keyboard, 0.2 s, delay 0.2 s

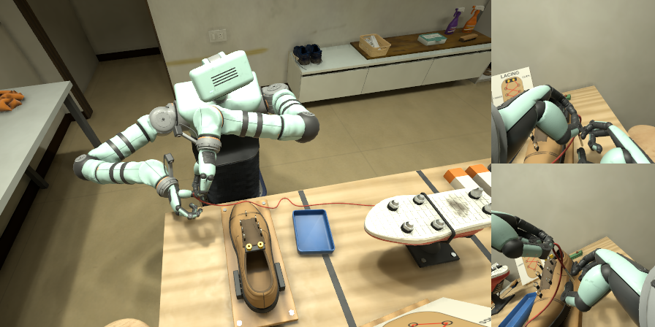R -146 592 382, 97 21 -11, -10 -6 -99, 7, tips 14 26 91, 15 53 92, 5 36 62. L -156 529 381, -41 79 -46, -44 27 86, 0, tips 15 -34 90, 16 -45 91, 5 -38 54. Base. Camera 705, -4 74 67, 100 6 0

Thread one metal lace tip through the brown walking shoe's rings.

R> x1
